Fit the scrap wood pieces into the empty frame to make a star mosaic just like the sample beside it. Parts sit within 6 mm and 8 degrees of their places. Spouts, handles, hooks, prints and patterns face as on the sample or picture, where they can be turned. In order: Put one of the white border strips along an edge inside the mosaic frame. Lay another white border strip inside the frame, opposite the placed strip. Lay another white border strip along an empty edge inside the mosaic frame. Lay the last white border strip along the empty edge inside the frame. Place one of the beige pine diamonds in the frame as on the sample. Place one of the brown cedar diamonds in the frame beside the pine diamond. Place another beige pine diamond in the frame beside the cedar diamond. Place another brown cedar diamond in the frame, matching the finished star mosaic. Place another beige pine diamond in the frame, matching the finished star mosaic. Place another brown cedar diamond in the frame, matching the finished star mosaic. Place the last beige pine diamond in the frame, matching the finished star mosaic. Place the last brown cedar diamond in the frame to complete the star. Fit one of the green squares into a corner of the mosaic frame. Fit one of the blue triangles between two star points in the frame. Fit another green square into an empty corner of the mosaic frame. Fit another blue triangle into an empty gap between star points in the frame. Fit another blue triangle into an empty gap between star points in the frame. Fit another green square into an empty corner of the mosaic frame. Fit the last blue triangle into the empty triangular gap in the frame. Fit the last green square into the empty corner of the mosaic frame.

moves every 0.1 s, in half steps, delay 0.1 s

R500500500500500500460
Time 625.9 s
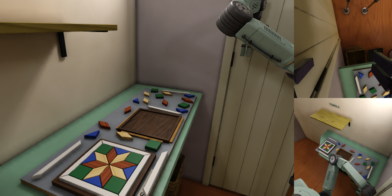C522 R632534499500600500445500417120e577493430

R494502497500498500460
R487506493500496500460
R471512485500492500460
R454518480500486500460
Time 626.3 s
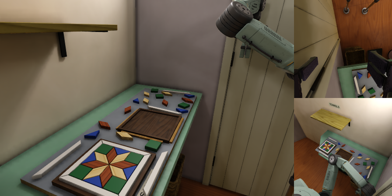C522 R630535498500600500446500416103e576494429

R435526470500480500460
R423530463500476500460
R417536460500472500460
R413540460500472500460
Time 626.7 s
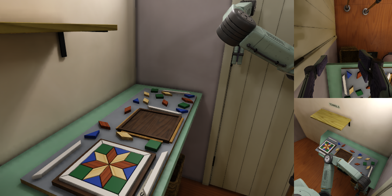C522 R613542490500600500463501407062e573503411

R412544458500472502465e503536420
R414548458498472502500e507532426
R415548460498474500500e508534432
R413552460500474500500
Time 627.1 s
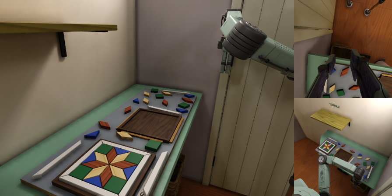C522 R593553481501600500484500401027e573512395

R413552460500472502500e522514436
R411552460500472502500e530494438
R413548460500472502500
R412548458500472502500
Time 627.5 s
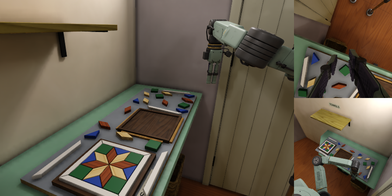C522 R574564471501600500505500400027e578515382

R413548460500472502500
R413546460500472502500
R411540460500474502500
R411536460500474502500
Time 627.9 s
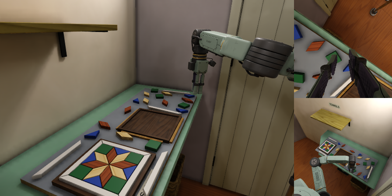C522 R557573463501600500523500403027e580520377

R411532460500472502500
R413526460500472502500
R413518460500472502500
R413512462500472502500
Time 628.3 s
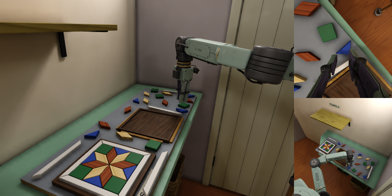C522 R538580454500600500543500410027e581524375

R413506462500472502500
R411500462500472502500
R413498462500474502500
R411498462500474502500
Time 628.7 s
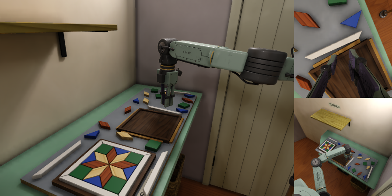C522 R516581444500600500563500423027e578525378

R413500462500472502500
R415504462500472502500
R421506467500476502500
R432506474500480502500
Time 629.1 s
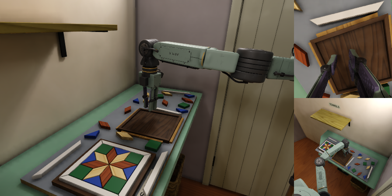C522 R498582435501600500578500437027e574527386

R450504481500484502500
R469502489500490502500
R484500495
R494500499
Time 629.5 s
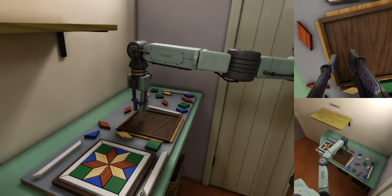C522 R490583431500600500583500444027e571528392

hold
hold
R500498502500498500500
hold
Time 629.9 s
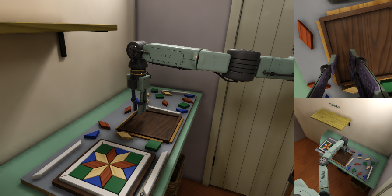C522 R490583431500600500583500444027e571527392

R500500502500500500500
B503504502
B508511506
B514518510
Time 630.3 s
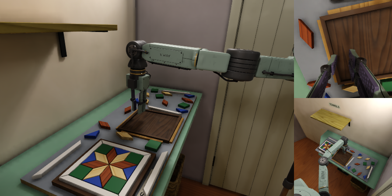C522 R487583429500600500583500445027e569527391

B518525514
B522530517
B525534519
B528537521
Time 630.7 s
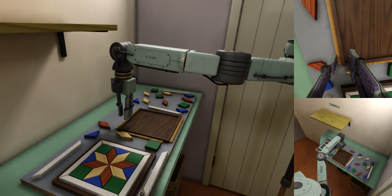C522 R471583413500600500586500449027e554527379

B529540522
B529540522
B528539522
B527537521
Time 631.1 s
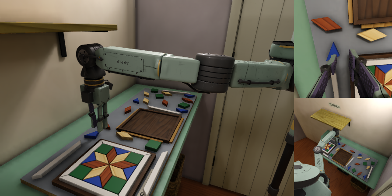C522 R450583389500600500589500455027e535527361

B525534519
B522529516
B518524513
B513517510
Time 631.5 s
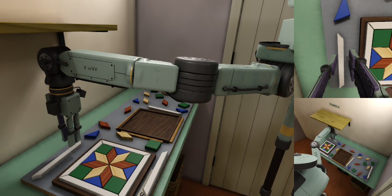C522 R435584371500600500591500459027e522528347

B508511506
hold
hold
hold
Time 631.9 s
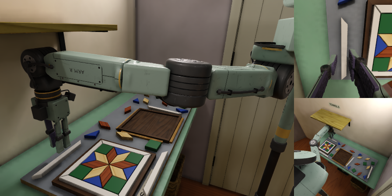C522 R432583367500600500592500460027e519528344

hold
hold
hold
R500502500
R500516496
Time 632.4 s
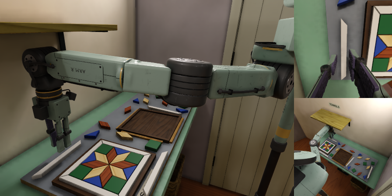C522 R432583367500600500592500460027e519528344

R503532494
R502540496
R500538500
R500528500
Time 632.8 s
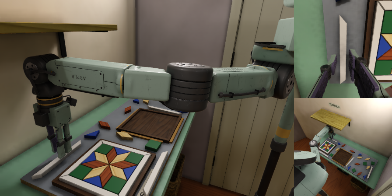C522 R432590366500600500592500460027e519531342

R500516500
R500508500
R500504500
hold
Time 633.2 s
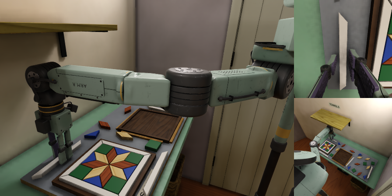C522 R432593366500600500592500460027e519532342

R500500500500500500482
hold
hold
hold
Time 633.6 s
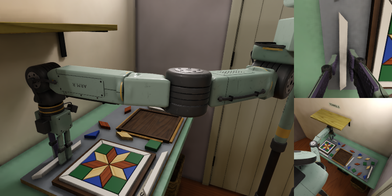C522 R432593366500600500592500460017e519532342

hold
hold
hold
hold
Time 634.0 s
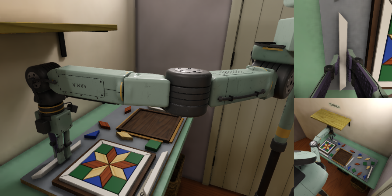C522 R432593366500600500592500460016e519532342

R500490500
R500478500
R502466502
R505460507
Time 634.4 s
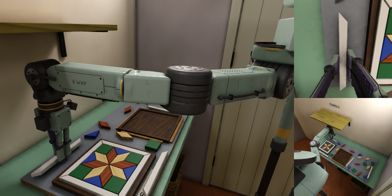C522 R432589366500600500592500460016e520530342

R514462517
R527472533
R540486550
R552496565
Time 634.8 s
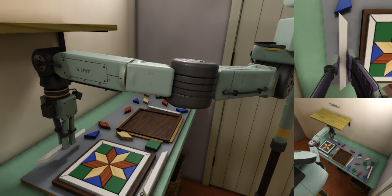C522 R438583373499600500592500460016e522527339

R559500576
R565500582
R565500580500498498500
R565500580
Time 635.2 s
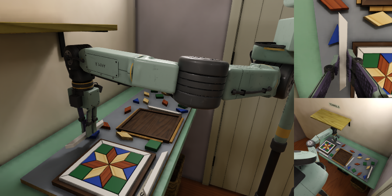C522 R452583391499600499592500461016e524525337

R565500582
R565500582
R563500582
R563502582
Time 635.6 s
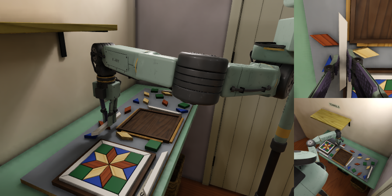C522 R466583409500600499592500461016e523523339

R565504582
R565508578
R556510569
R543510556
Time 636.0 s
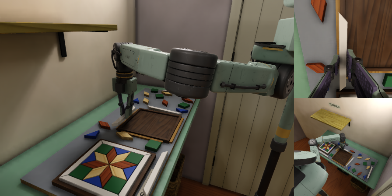C522 R480585426500600499592500461016e519523345

R531508539
R520506524
R507502511
hold
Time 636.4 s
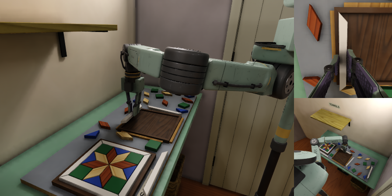C522 R484586432500600500592500461016e518523348

R500500500
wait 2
R502506500500498500500
R502510500
R502514500
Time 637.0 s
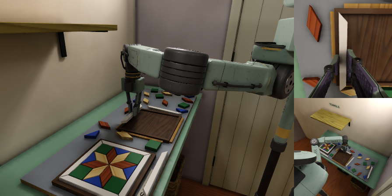C522 R485587432500600500592500462016e517523348

R500516500
R500514500
R500512502
R500510502
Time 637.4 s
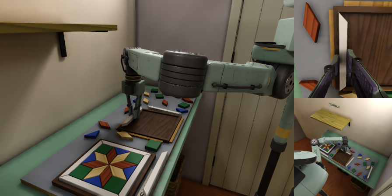C522 R485590432500600500592500462016e517525348

R500506500
hold
hold
R500500500500500500510
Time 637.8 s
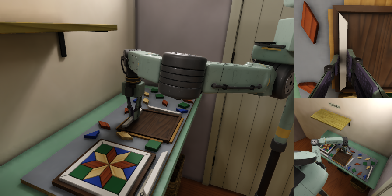C522 R485591432500600500592500462016e517525348

R500500500500500500507
hold
hold
hold
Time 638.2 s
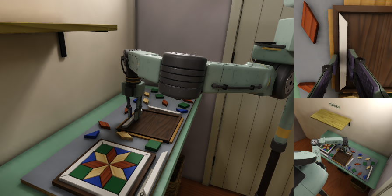C522 R485591432500600500592500462023e517525348

R500504500
R500506500
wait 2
R500492500
R500478498
R503462488
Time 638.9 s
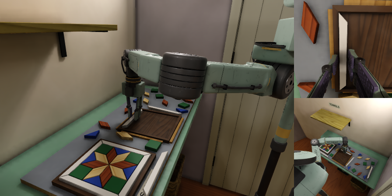C522 R485591432500600500592500462023e517525348

R506458474500500500497
R508468453e526492458
R512484433
R516496417
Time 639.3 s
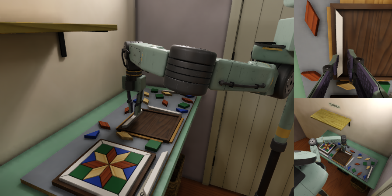C522 R486583424500600500592500462020e523522339

R519500405
R521500400
R522500398
R520500397500498498500
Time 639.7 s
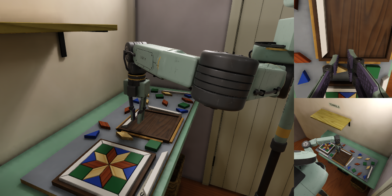C522 R491582403499600500592501462020e538522322

R519500399
R519500399
R520500397
R519502399
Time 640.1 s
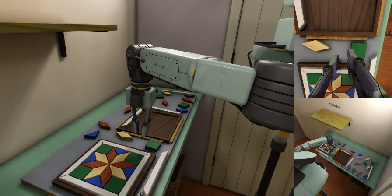C522 R495582380500600501593500463020e556524310

R519504401
R521506400
R521510400498498500500
R516512413
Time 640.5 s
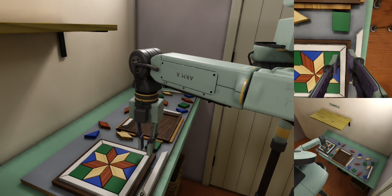C522 R500583358500600501593500463020e574527303

R513514429
R511512451
R507508472
R501504488
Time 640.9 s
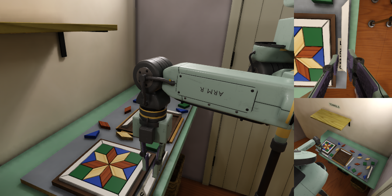C522 R502586344500600500593500463020e582528301

hold
R500500500
hold
R500502500
R498512500
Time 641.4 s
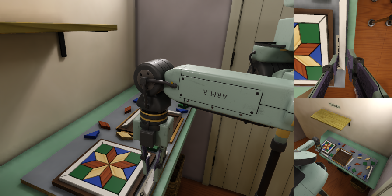C522 R502586343500600500593500463020e582528301

R498522500500502500500
R498526500
R500526500
R500520500
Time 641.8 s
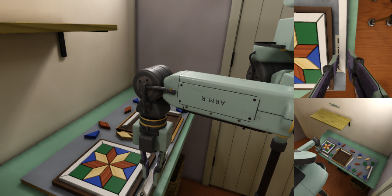C522 R502591343500600500593500463020e582531301

R500512500
R500506500
hold
hold
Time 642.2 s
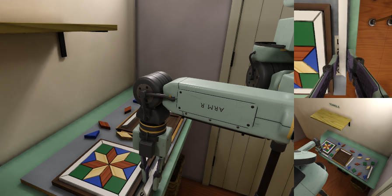C522 R502593343500600500593500462020e582532301

R500500500500500500489
hold
hold
hold
